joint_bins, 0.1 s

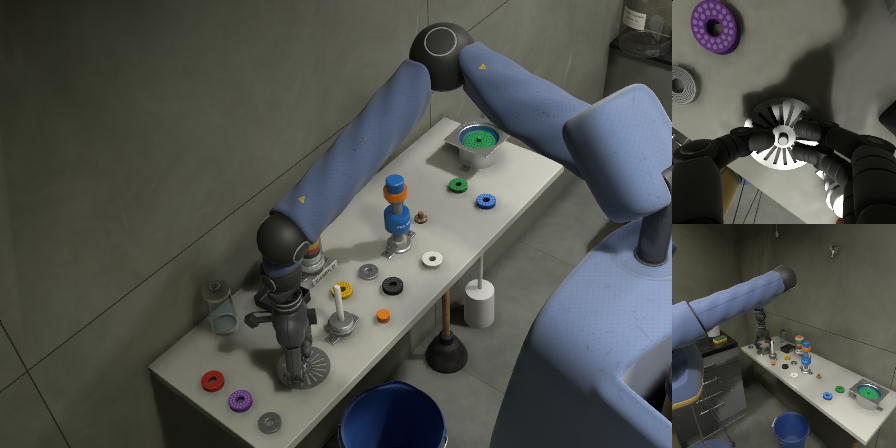R joints 107 -11 -112 97 -63 13 -128, 581 296 16, 0 0 -100, 83 -56 0, 20, tips 0 -22 159, 15 21 160, -15 21 161. Torso joints 621. Camera -413 713 1350, 65 -35 -67, -55 -83 -10

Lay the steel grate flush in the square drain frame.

127 129 128 128 129 127 128 34 128 128 128 128 128 128 128 128 128 128
